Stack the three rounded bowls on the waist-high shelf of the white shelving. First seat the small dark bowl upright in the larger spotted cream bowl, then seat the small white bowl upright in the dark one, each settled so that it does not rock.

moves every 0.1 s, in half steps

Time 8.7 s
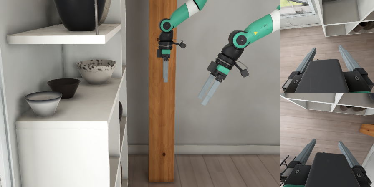C514 R530581649500600500501500600080e574477651 L557580554452588500501500600080e636489553

hold
B504498496
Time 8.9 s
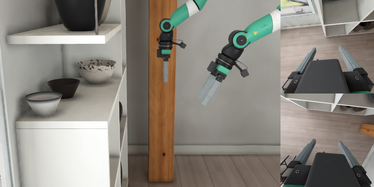C514 R530581649500600500501500600080e574477651 L557580554452588500501500600080e636489553

B513492484
B526483468
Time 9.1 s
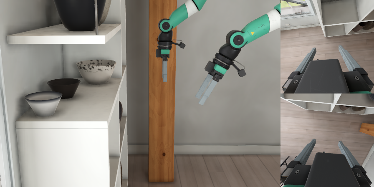C514 R529581653500600500504500600080e573477653 L553580557452588502503500600080e633489554

B537475452
B546468441
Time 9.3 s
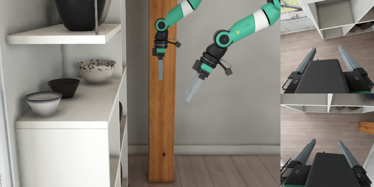C514 R525581665500600500511500599080e569477660 L542580567452588505511500599080e623489558

B551465435
B552464434
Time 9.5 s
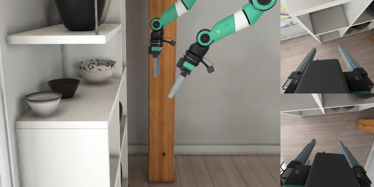C514 R520581681500600500520500598080e564477671 L528580582453588510520500598080e609489565

B549466437
B542471445
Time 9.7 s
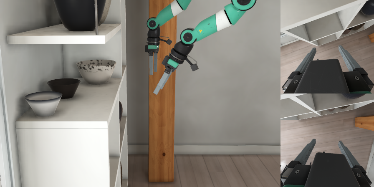C514 R518581692500600500526500596080e560477683 L519580594454588513526500596080e595489573

B533478458
B521487474
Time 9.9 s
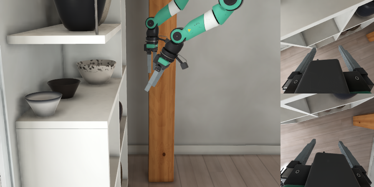C514 R516581706500600500534500594080e558477692 L510580607455588516533500594080e586490579

hold
hold
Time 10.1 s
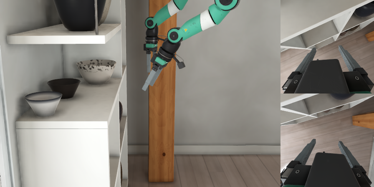C514 R516581707500600500535500594080e558477695 L509580609455588517534500594080e583490581

hold
hold
